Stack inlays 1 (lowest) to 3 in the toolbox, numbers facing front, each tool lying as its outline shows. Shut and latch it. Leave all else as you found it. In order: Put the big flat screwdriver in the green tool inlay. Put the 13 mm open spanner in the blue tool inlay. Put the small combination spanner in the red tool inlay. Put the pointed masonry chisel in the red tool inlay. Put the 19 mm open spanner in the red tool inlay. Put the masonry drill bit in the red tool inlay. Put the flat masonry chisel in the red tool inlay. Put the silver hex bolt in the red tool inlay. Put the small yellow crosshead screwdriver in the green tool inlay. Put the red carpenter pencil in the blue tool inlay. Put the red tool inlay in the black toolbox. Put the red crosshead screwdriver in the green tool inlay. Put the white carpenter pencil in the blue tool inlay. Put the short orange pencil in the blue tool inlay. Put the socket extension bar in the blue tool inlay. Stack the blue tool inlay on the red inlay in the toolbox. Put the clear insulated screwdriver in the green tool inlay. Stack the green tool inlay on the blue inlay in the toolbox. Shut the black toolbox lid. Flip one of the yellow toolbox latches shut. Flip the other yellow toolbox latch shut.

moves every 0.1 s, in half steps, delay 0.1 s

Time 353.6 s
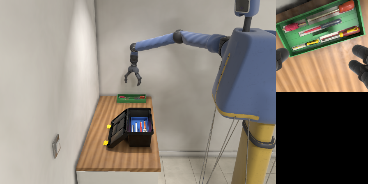C523 R490712809495600503587506451105t500432677i515560678m485558678e594591775

R502496502502562502500t500509500i500488500m500488500
R502496500504562503500t500509500i500488500m500488500
R502496500504562503500t500509500i500488500m500488500
R502496502504562503500t500509500i500488500m500488500
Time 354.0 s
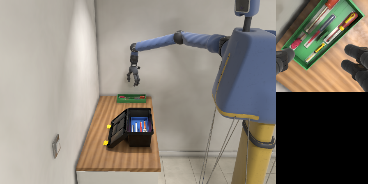C523 R490712811495600507554509416080t500442677i515545678m485543678e595593775

R502504500504562503500t500509500i500488500m500488500
R502516500504560503500t500511500i500488500m500488500
R502548502504552501500t500511500i500488500m500488500
R502578500502540500500t500512500i500487500m500488500e452548470
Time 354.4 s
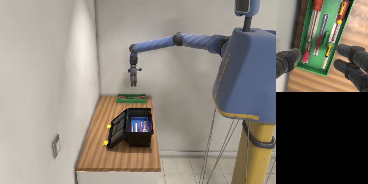C523 R490718812498599511512511401053t500455677i515531678m485529678e591598773

R502590498502524500500t500512500i500494500m500495500
R502584498t500513500i500494500m500495500
R503566496t500513500m500498500
R504540499t500502500i500498500m500499500
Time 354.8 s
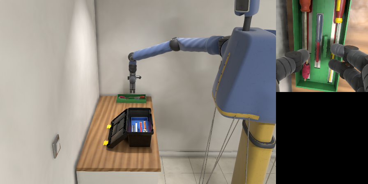C523 R490737812500599512501512401029t500470677i515523678m485522678e585607768

R503516496t500507497i500493498m500494498
Rt500505500i500499500m500499500
R503496496500500500500t500507498i500496499m500497499
Rt500511497i500493498m500493498
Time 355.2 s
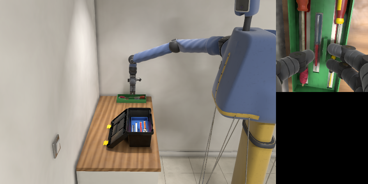C523 R490739812500599512501512401020t500477676i515519678m485519677e585609768

Rt500501500i500501500m500501500
R502498498t500498502i500504501m500504501
R502510498
R503526496m500503501
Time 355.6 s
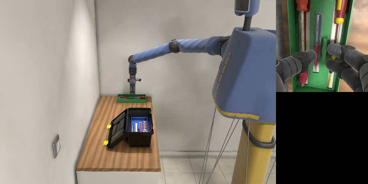C523 R490740812500599512501512401018t500479676i515519678m485519677e585609768

R503534496
R502536498
R503532496
R503522496
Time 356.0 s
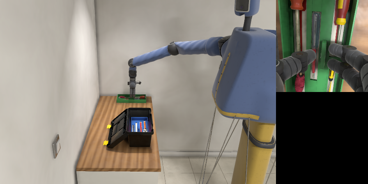C523 R490750812500599512501512401021t500478677i515521678m485521678e581615764

R503518496
R503516496
R503508496
R503504496502500500500t500505500i500497500m500497500
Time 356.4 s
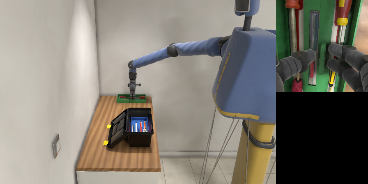C523 R490753812500599511501511401020t500478677i515520678m485520678e580617763

Ri500496501m500496501
Rt500506500
Rt500505500i500496501m500496501
Rt500505500i500495500m500495500
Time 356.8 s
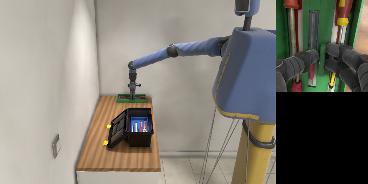C523 R490754812500599512501512401010t500483677i515515678m485515678e580618762

Rt500505500i500494500m500494500
Rt500504498i500496498m500496498
Rt500514493i500489495m500489495
R503496496t500523488i500482491m500483491
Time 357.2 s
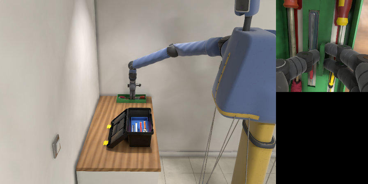C523 R490754812500599512501512401004t500486677i515513678m485513678e580618763

Rt500525486i500480490m500481490
R503492496t500525487i500480491m500481491
R503486496
R503478496
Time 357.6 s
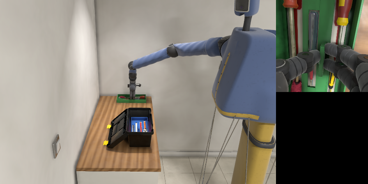C523 R490754812500599512501512401002t500487676i515512678m485512678e581618763

R503472496504500501500
R503466496506500501500
R503452494508500499500
R503446494512500500500
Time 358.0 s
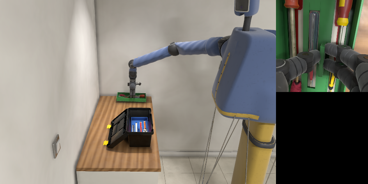C523 R490747812500599516501516401002t500487676i515512678m485512678e584613766

R501450494512500500500
R503458496510502500500e492484501
R503474496
R502488498502500498500
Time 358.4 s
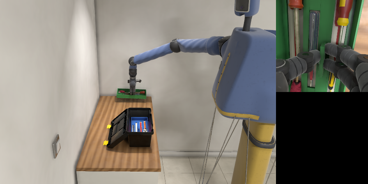C523 R490740812499597523500523403002t500487676i515512678m485512678e587609769

R502494498
hold
R503488496
R503468496
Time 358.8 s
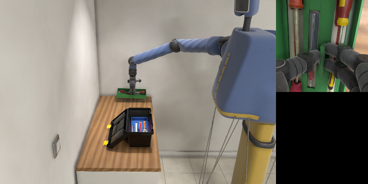C523 R490740812500597523501523403002t500487676i515512678m485512678e587608769

R503444496
R503422496
R503410492
R501406480500504500500
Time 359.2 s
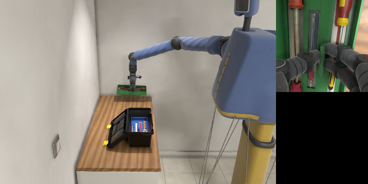C523 R490725811499597523501523403002t500487676i515512678m485512678e591601773

R504412464500510498500
R504432442500516498500e490474496
R505450424498522498500
R507470412498524498500
